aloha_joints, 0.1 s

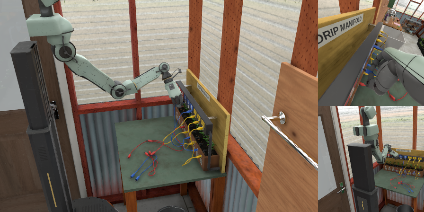R joints -15 37 73 -36 -101 103, 761 52 258, 33 8 -94, -2 -100 -10, 0, tips 22 42 128, 25 67 131, 8 54 76, -13 52 67. Torso joints 832. Base. Camera 287 -1622 1121, 17 88 -45, 98 -20 -2
[-0.258, 0.654, 1.272, -0.628, -1.756, 1.805, 0.00, 0.022, 0.042, 0.128, 0.025, 0.067, 0.131, 0.008, 0.054, 0.076, -0.013, 0.052, 0.067, 0.832, 0.000, 0.000, 0.000]

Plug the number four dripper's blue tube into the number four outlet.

[-0.257, 0.662, 1.258, -0.628, -1.748, 1.808, 0.00, 0.027, 0.063, 0.116, 0.029, 0.046, 0.116, 0.008, 0.054, 0.076, -0.013, 0.052, 0.067, 0.832, 0.000, 0.000, 0.000]
